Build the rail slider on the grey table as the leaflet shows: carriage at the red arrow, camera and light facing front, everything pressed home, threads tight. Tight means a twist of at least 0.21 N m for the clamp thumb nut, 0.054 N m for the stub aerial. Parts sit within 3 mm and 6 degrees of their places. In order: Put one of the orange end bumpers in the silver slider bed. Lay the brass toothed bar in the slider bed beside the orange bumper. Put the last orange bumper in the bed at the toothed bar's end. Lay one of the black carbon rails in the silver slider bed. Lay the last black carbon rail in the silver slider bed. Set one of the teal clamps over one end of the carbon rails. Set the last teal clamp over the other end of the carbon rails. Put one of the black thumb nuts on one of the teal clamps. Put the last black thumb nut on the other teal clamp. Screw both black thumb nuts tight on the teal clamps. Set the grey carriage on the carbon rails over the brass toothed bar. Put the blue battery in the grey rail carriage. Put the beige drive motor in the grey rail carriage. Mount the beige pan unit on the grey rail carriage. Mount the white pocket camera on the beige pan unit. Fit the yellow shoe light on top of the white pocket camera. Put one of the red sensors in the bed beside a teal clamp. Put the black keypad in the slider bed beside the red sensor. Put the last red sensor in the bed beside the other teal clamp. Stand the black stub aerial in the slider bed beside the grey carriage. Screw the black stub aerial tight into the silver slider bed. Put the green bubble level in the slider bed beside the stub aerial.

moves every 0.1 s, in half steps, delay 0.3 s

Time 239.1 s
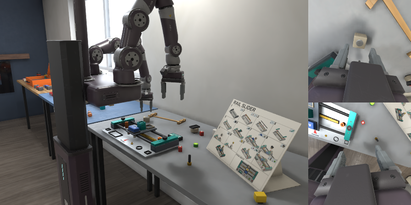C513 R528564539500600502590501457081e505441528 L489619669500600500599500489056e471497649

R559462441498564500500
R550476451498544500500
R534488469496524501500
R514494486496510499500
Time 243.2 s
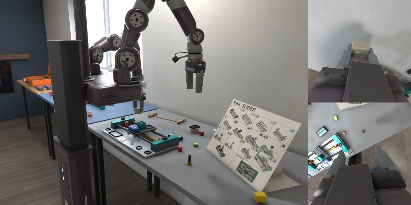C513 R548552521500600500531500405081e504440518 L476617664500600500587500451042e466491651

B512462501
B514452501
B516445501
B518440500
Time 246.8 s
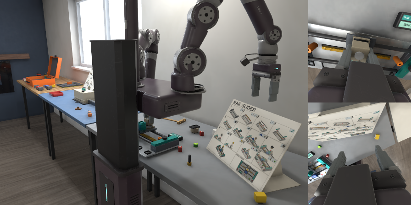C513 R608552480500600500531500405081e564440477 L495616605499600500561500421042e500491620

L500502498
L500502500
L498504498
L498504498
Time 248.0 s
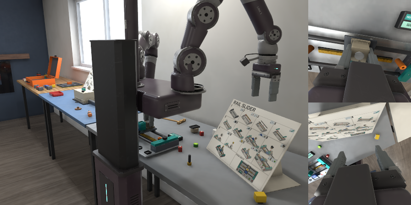C513 R608552480500600500531500405081e564440477 L495621604501600501560500420042e500496621

L498502500500500500518
L498500500
hold
L500496498
hold
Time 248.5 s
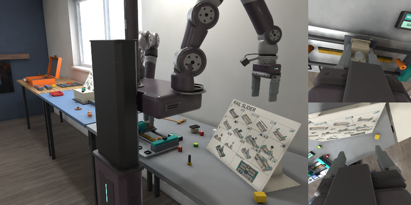C513 R608552480500600500531500405081e564440477 L495621604501600501560500420056e500496621

hold
L498500498
hold
hold
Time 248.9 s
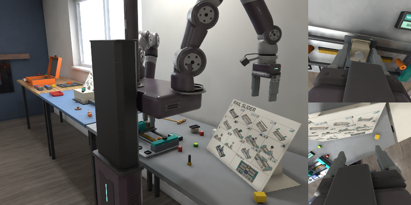C513 R608552480500600500531500405081e564440477 L495621604501600501560500420060e500496621

hold
L500466498
L506438501502494500500
L537442521500468500500
L570462543500442500513
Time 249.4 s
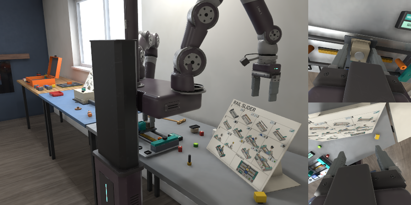C513 R608552480500600500531500405081e564440477 L495621604501600501560500420060e500496621

L592478556498430500500
L594490556498432498500
L572498541500458498500
L545498522
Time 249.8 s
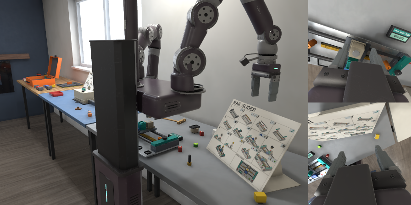C513 R608552480500600500531500405081e564440477 L505610610500600502581501441073e509482613

L532498514
Re500502500 L532498512500502498500e522502501
Re502502500 L536498509e524502499
Re502502500 L534498511500502500500e522504495
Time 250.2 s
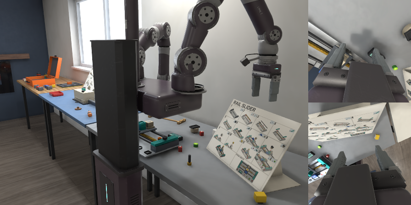C513 R608552480500600500531500405081e564440477 L520610618500600501593500463073e516483611

L536498513
L566498509500494502500
L601498502500480500500
L608498493500452500500
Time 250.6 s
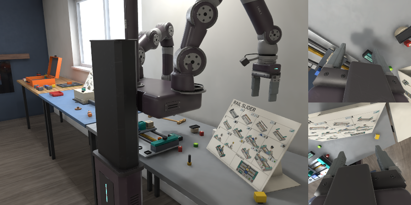C513 R608552480500600500531500405081e564440477 L527610620501600501592500462073e520483610

L599500484500422498500
L596508479500408498500
L598516476499408496500
L578532481499428496500
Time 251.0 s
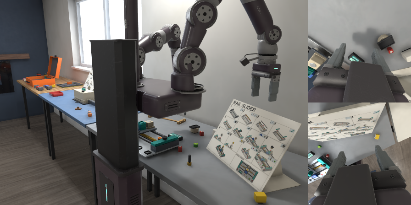C513 R608552480500600500531500405081e564440477 L547610620499600501599501486073e532487602

L551544487499450496500
L523532493500474498500
L506512497
hold
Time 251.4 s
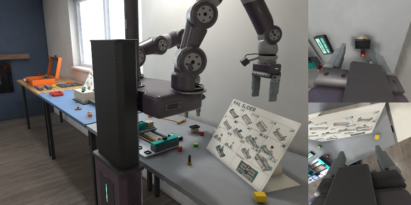C513 R608552480500600500531500405081e564440477 L564614616499600500592501540073e539494597

L496500499500500498500
hold
L498502500
L498528498
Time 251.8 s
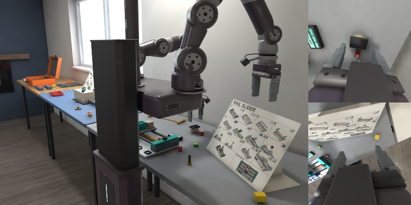C513 R608552480500600500531500405081e564440477 L567618616499600500587500550073e541499596

L495558497
L495566497
L498558498
L498536498
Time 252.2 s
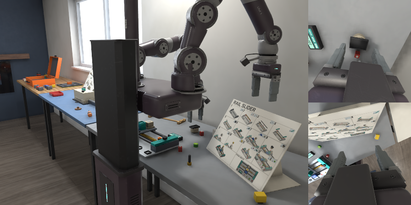C513 R608552480500600500531500405081e564440477 L567621615500600500586500550073e541501596

hold
L496500499
L498498498500500498460
L498500498500500500460
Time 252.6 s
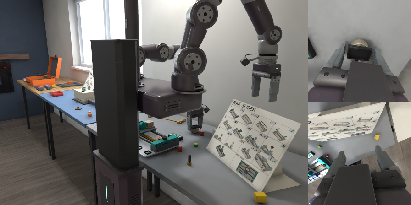C513 R608552480500600500531500405081e564440477 L567633615499600500587501550073e542512597

L498500500500500500460
L498500500500500500490
L498498500500500500490
L498498500500500500490
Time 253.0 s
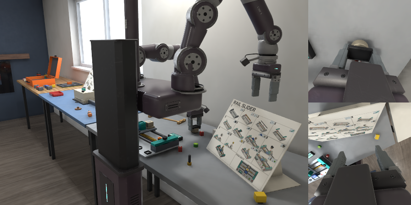C513 R608552480500600500531500405081e564440477 L566633615500600500587500550057e542512597

hold
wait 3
L492468497500490500500
L479436495500478500500
L448420487500456500500
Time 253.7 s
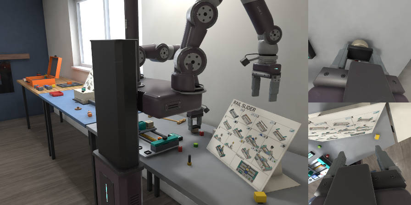C513 R608552480500600500531500405081e564440477 L566633615500600500586500550057e542512597

L414422479500436500500
L392434475498424500500
L383448472498422500500
L377456470498434502500
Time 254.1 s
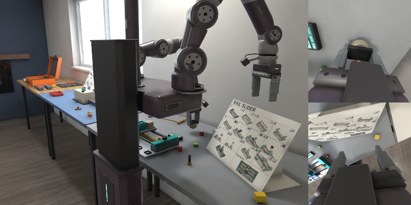C513 R608552480500600500531500405081e564440477 L561623614500600500577500564057e540500597

L375460471498446502500
L375462469498450500500
L372464467498444500500
L375464469498430502500
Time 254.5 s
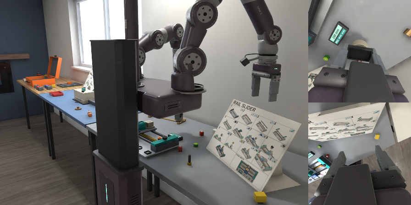C513 R608552480500600500531500405081e564440477 L538611609501600501534499594057e530484601

L373468469498418502500
Re500500498 L373478469500422502500e392488525
Re500500498 L379492470500434502500e383502518
Re500500500 L408516476499450504500e406526519
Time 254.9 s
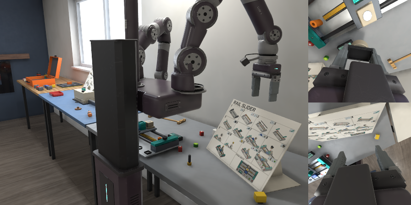C513 R608552480500600500531500405081e564440477 L512603602501600500491500600057e514476607

L441534484499466504500
L473528492500484502500
hold
hold
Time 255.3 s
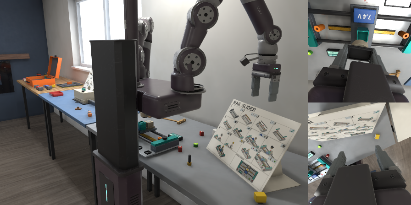C513 R608552480500600500531500405081e564440477 L486603597501600499443501582057e488479615

hold
L498502498
L500508498
L500508498500500502500
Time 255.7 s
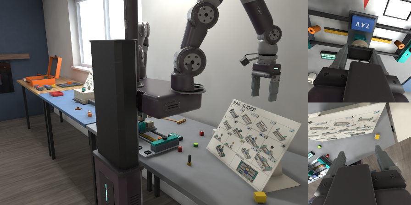C513 R608552480500600500531500405081e564440477 L485605596500600500439500580057e487481615

L500506500
L500504500
L500504498
L498504498
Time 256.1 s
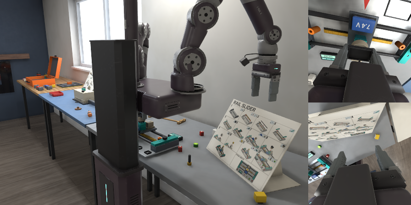C513 R608552480500600500531500405081e564440477 L485607596500600500439500580057e488483616

L498504498
L500504498
L500504498
L498504498
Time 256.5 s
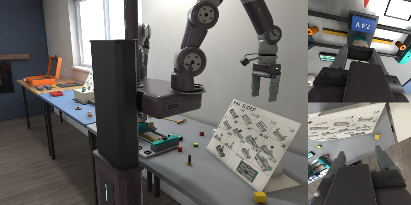C513 R608552480500600500531500405081e564440477 L485608596499600500439500580057e488484617

hold
L498504498
hold
hold
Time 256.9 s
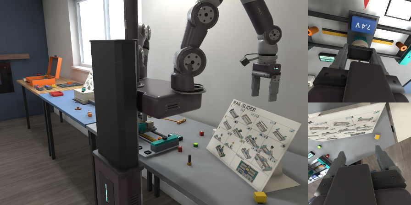C513 R608552480500600500531500405081e564440477 L485609596500600500440500580057e488485617

L498508500
L498512500
L498516500
L498518500
L500520500
hold
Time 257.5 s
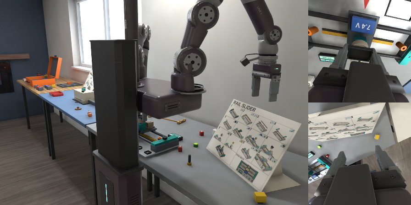C513 R608552480500600500531500405081e564440477 L485610596500600500440500580057e488486617

L498522500
hold
hold
hold
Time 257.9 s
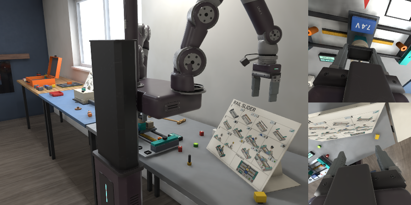C513 R608552479500600500531500405081e565440477 L485610596500600500440500580057e488486617

L500512500
L500502500
L498498500
L498494500
hold
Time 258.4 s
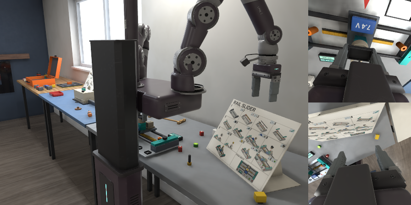C513 R608552480500600500531500405081e564440477 L485610596500600500439500580057e488486617

L500492498
hold
hold
hold
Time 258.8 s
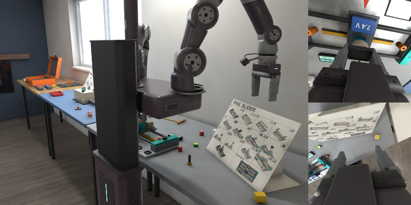C513 R608552480500600500531500405081e564440477 L485610596499600500440500580057e488486617

L498498498500500498518
L498500498
hold
L500500498
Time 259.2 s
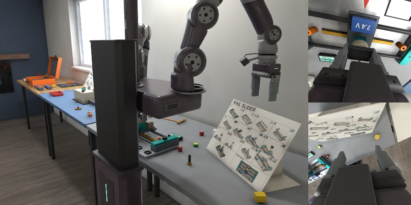C513 R608552480500600500531500405081e564440477 L485610596500600499440500580065e488486617

hold
L500500498
hold
hold
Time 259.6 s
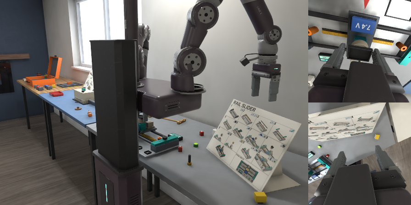C513 R608552480500600500531500405081e564440477 L485610596500600499439500580075e487486617

hold
L500468498
L506440499500504500507
L544440500500534500500
L585456498500566500500
L599476499500586500500
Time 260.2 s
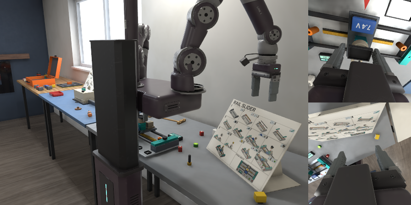C513 R608552480500600500531500405081e564440477 L485607596500600499439501580075e487483616

L593490499500594500500
L581496501500596498500
L575496500500596498500
L579498501500594498500
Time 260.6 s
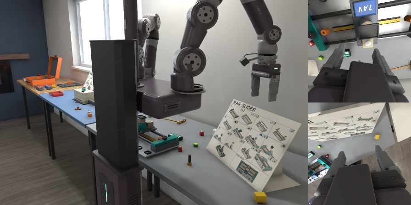C513 R608552480500600500531500405081e564440477 L499598596499600500476500597075e504471606

L591498502498590498500
L609498501498576498500
L619498500500564498500
L621498501502562498500
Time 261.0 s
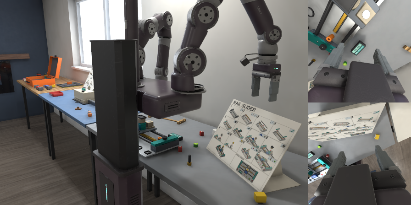C513 R608552480500600500531500405081e564440477 L516597596499600501544500590082e518470597

L615500500502566498500
L593500497500578498500
L568498499500590498500
L555498501500594498500
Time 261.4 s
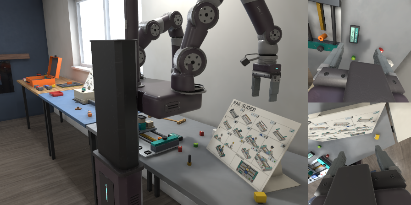C513 R608552480500600500531500405081e564440477 L540597596499600500583501556082e529471588

L551498501500596498500
L548498499500596500500
L548498499500596500500
L548500499500596498500
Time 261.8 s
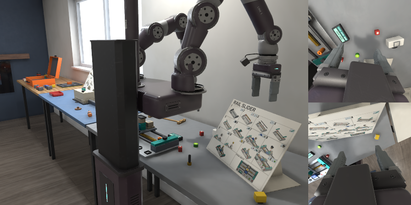C513 R608552480500600500531500405081e564440477 L557597596499600500600501496082e536474583

L551500501500596498500
L553498501500594500500
L553500501500594500500
L555504501500596498500
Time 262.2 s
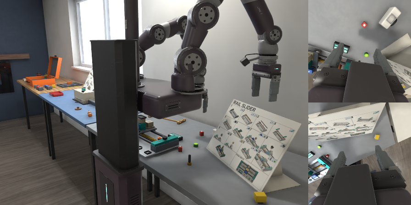C513 R608552480500600500531500405081e564440477 L568597596500600500572500431082e540478581

L557508500500596498500
L561514500502594498500
L561522500502594498500
L559536502500594500500
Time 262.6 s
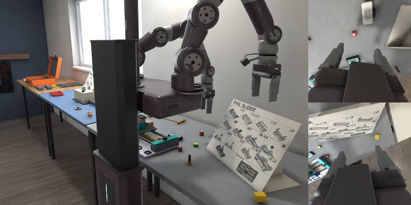C513 R608552480500600500531500405081e564440477 L582598596500600500500500400082e545485579

L555552501500592500500
L538560501502578498500
L520560501501558496500
L506536501499532496500
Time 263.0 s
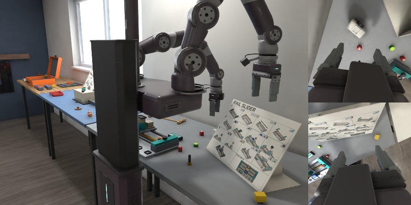C513 R608552480500600500531500405081e564440477 L595605596499600499435499424082e551500578

L498512500
L496500501
hold
hold
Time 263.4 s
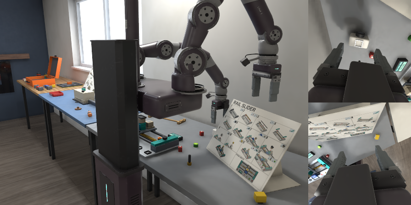C513 R608552480500600500531500405081e564440476 L599615596499600499413499451082e552509578

hold
hold
L498498502
hold
hold
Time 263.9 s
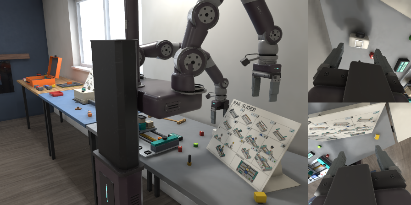C513 R608552480500600500531500405081e564440477 L599615596500600500413500451082e552509578

hold
L496536503
L497572505
L496582503
L498566502
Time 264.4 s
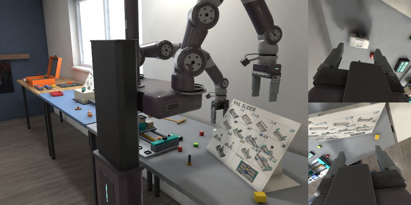C513 R608552480500600500531500405081e564440477 L600615596500600500413500451082e552512578

L498538500
hold
hold
L498498500502500500460
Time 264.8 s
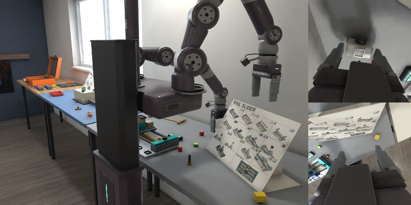C513 R608552480500600500531500405081e564440477 L599630597500600499413499451082e551526578

L496500501502500500460
L496498501500500500460
L496498501500500500490
L498498500500500500490
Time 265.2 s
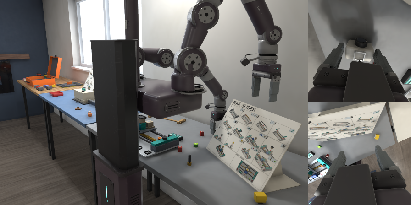C513 R608552480500600500531500405081e564440477 L599632597500600500413500451081e551528578

L498498498500500500490
hold
hold
hold
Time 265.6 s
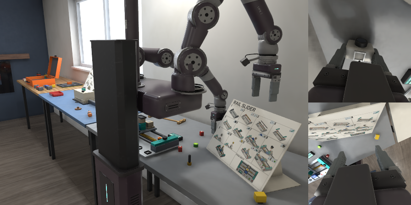C513 R608552480500600500531500405081e564440477 L599632597500600500413500451067e551528578

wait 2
L496468501500492500500
L494432501500480500500
L488400504500458500500
L475386506498438500500
L457384510498422500500
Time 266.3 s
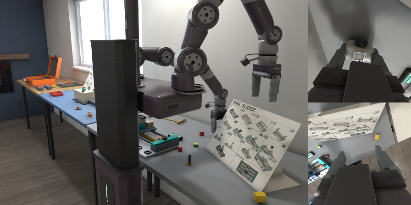C513 R608552480500600500531500405081e564440477 L599625597500600500416501445067e552520578

L439396514498412502500
L426416518498406502500
L418434519498404502500
L414448520498404502500
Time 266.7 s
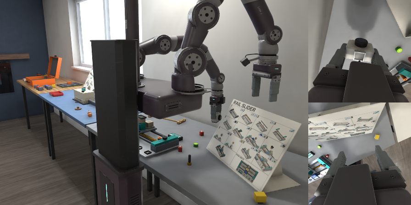C513 R608552480500600500531500405081e564440477 L593605598501600500449501414067e550499579

L414460520498406502500
L414468520498406500500
Re498500500 L416472520500404500500e461452522
L418474517500404502500
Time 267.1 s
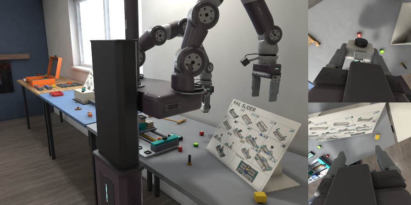C513 R608552480500600500531500405081e564440477 L574592603500600500525500403067e538477583

L417476513498406502500
L418476509498404500500
L418476507500404500500
L418474503500406502500
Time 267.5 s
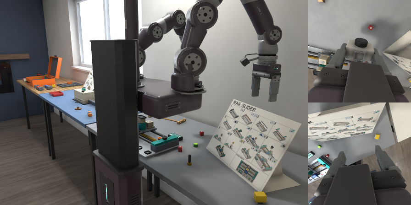C513 R608552480500600500531500405081e564440476 L559587607500600500577500436067e531470586

L419474499500406502500
L419474497500404500500
L418476493500404500500
L418476489498404500500
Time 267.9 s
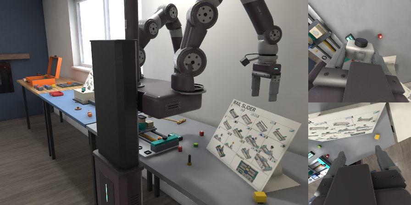C513 R608552480500600500531500405081e564440477 L542582608500600500600500500067e521462588

L417474485498406502500
L415474483500406502500
L412474480500404502500
L406476475500404500500
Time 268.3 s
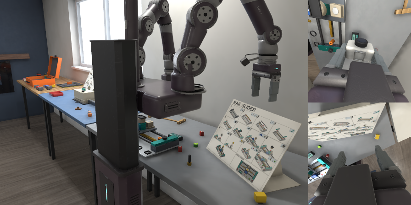C513 R608552480500600500531500405081e564440477 L523576606501600500570500571067e508453587

Re500498500 L399482471500406500500e432480473
Re502498500 L393502470500410502500e432498477
Re502498498 L393528468498416502500e439522496
L414564476498426502500
